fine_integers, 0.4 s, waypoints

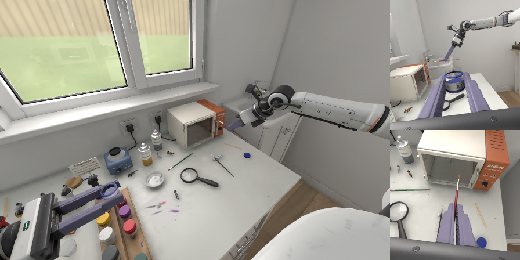R 503 -507 219, 64 0 -77, 0 -100 0, 5. L 430 -11 252, 0 -100 0, -100 0 0, 36. Base. Head -35 34. Camera 143 -51 582, 68 -47 -56, -57 -82 0
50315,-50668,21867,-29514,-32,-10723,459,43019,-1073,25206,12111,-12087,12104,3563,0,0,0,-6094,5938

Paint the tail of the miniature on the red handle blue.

50319,-50669,21806,-29526,-28,-10712,0,43006,-1059,25219,12123,-12112,12090,15,-105,-2,231,-6088,5937
